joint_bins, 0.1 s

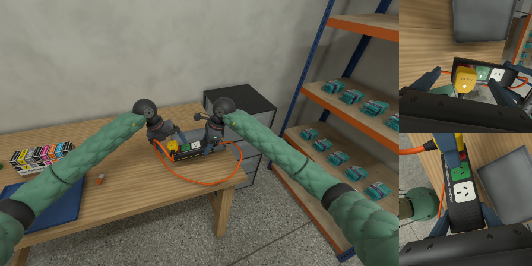R joints 41 33 -42 108 -115 98 -35, 737 -111 159, 1 33 -94, 100 -4 0, 66. L joints 49 31 -52 104 -108 89 55, 747 34 171, -3 -41 -91, -5 -91 41, 110. Torso joints 771. Camera 150 -11 740, 76 -10 -64, -12 -99 0

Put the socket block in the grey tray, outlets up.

124 129 132 128 132 122 124 129 124 129 132 127 134 122 123 255 128
